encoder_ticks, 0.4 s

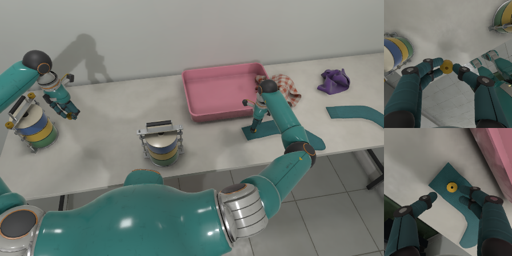R joints 44 62 -25 70 -112 93 -138, 489 -489 59, 0 1 -100, 81 -58 -1, 42, tips 0 -30 145, 12 29 146, -12 29 146. L joints 85 65 -54 96 95 -103 105, 481 246 278, 2 -1 -100, -58 -82 0, 17, tips 0 17 145, 12 -17 147, -12 -17 146. Torso joints 481. Base. Camera -156 -99 987, 58 -9 -81, -15 -99 0
2545,2753,1765,2849,768,3104,473,42,0,-30,145,12,29,146,-12,29,146,3015,2789,1432,3143,3126,877,3246,17,0,17,145,12,-17,147,-12,-17,146,481,0,0,2048

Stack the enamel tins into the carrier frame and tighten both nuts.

2550,2741,1754,2822,758,3087,460,36,0,-26,145,12,26,146,-12,26,146,3015,2789,1432,3143,3126,877,3246,2,0,5,140,12,-6,143,-12,-8,143,481,0,0,2048
